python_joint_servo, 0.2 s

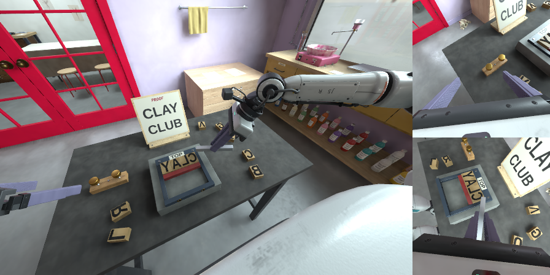R joints 110 71 -113 121 -79 54 -14, 440 -206 121, 24 43 -87, 86 -51 -1, 15. L joints 25 62 -15 121 -110 78 7, 490 284 122, 50 -29 -82, -50 -86 0, 128. Torso joints 363. Base. Camera 144 -35 495, 65 -30 -70, -42 -91 0
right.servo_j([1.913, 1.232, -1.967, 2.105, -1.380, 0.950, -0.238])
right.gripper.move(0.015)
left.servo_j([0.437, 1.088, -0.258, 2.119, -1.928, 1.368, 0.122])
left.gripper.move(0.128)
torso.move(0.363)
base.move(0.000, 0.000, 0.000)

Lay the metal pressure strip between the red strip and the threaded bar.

right.servo_j([1.868, 1.155, -1.896, 2.132, -1.241, 0.935, -0.428])
right.gripper.move(0.009)
left.servo_j([0.436, 1.088, -0.258, 2.119, -1.927, 1.367, 0.121])
